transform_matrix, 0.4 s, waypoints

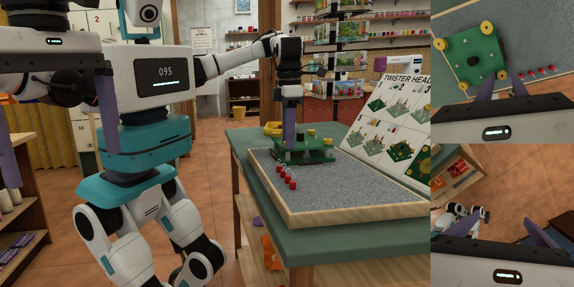R 330 -386 218, 0 0 -100, 0 -100 0, 128. L 429 188 101, 0 0 -100, 51 -86 0, 42. Base. Camera 707 -564 333, -56 78 -28, 82 57 -6
right matrix: 1.000 -0.001 0.000 0.330 -0.001 -1.000 0.000 -0.386 0.000 0.000 -1.000 0.218; gripper: 0.128
left matrix: 0.858 0.513 -0.002 0.429 0.513 -0.858 -0.003 0.188 -0.003 0.001 -1.000 0.101; gripper: 0.042
base: 0.000 0.000 0.000

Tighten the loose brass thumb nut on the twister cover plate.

left matrix: 0.579 0.816 0.000 0.429 0.816 -0.579 -0.004 0.187 -0.003 0.002 -1.000 0.101; gripper: 0.002
